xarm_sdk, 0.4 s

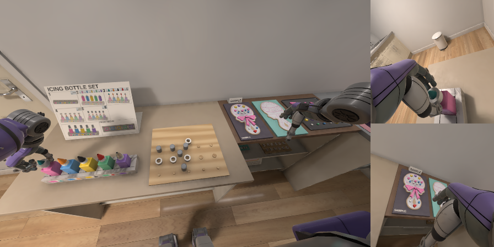R 332 -450 1062, 0 0 -100, 88 -48 0, 96, tips 15 -12 123, 21 106 124, 4 106 125, -13 107 122. L 386 535 944, 0 0 -100, 43 -90 0, 39, tips 15 -20 124, 24 -74 125, 6 -73 125, -10 -40 66. Base. Camera 84 -12 1430, 65 -10 -75, -15 -99 0
right.set_servo_cartesian([332.4, -449.8, 1061.9, -179.8, -0.1, 61.2])
right.set_gripper_position(850)
right.move_thumb(15.0, -12.1, 123.1)
right.move_index(21.1, 105.7, 124.2)
right.move_middle(4.0, 106.3, 125.3)
right.move_ring(-12.5, 106.7, 121.6)
left.set_servo_cartesian([386.3, 535.0, 944.1, -179.8, -0.2, 25.7])
left.set_gripper_position(343)
left.move_thumb(15.2, -19.9, 124.2)
left.move_index(24.2, -73.9, 125.0)
left.move_middle(6.3, -73.3, 124.8)
left.move_ring(-9.7, -39.9, 65.8)
base.move(0.0, 0.0, 0.0)

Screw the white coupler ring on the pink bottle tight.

right.set_servo_cartesian([332.2, -449.8, 1061.9, -179.8, -0.1, 61.2])
right.move_thumb(14.9, -12.0, 123.1)
left.set_servo_cartesian([386.1, 534.8, 943.7, -179.7, 0.0, 25.5])
left.set_gripper_position(263)
left.move_thumb(15.2, -24.9, 124.2)
left.move_index(24.2, -69.9, 125.0)
left.move_middle(6.3, -69.3, 124.8)
left.move_ring(-9.8, -39.9, 65.9)
